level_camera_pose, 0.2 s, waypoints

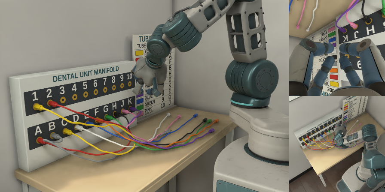R 0 199 1001, -19 64 74, -75 -58 31, 23, tips 0 -21 157, 20 0 157, 0 20 157, -21 0 157. Camera 1212, 0 23 97, 100 1 0
R500550500481564574425442531023t500500500i500500500m500500500r500500500

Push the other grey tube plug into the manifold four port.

R511557513497566575431444546024i501500500m500501500r499500500
